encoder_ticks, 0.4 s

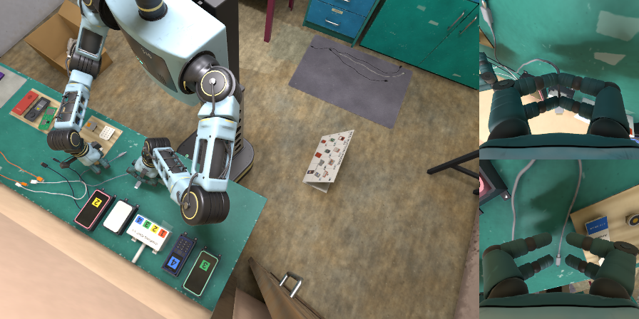R joints 32 21 -51 91 37 -97 144, 449 -102 841, 0 0 -100, -12 -99 0, 16, tips 18 -16 109, 19 16 109, -19 16 109, -19 -16 109. L joints 73 39 -122 126 14 -63 49, 377 75 857, 51 -20 -83, -29 88 -39, 0, tips 19 4 109, 19 -7 109, -19 -6 107, -19 6 107. Torso joints 774. Base. Camera 291 514 1774, -23 -23 -95, -69 72 -1
2417,2285,1470,3081,2473,946,3690,16,18,-16,109,19,16,109,-19,16,109,-19,-16,109,2880,2494,657,3482,2207,1326,2603,0,19,4,109,19,-7,109,-19,-6,107,-19,6,107,774,0,0,2048

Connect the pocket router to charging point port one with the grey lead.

2417,2285,1470,3081,2473,947,3690,16,18,-16,109,19,16,109,-19,16,109,-19,-16,109,2896,2507,624,3497,2169,1330,2553,0,19,-5,102,19,7,99,-19,2,101,-19,-2,101,774,0,0,2048
